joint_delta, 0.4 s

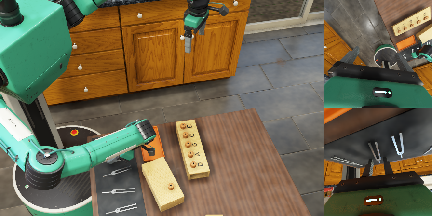R joints 83 17 -107 87 -70 101 -141, 471 -94 17, -57 -32 -76, 50 -87 -1, 30. L joints 124 46 -109 87 113 -97 38, 620 312 360, 0 0 -100, 0 -100 0, 110. Torso joints 599. Camera 992 -628 1132, -31 58 -75, 88 47 -1

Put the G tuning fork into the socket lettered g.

R502497489496503491495500 L499500500500500501500500
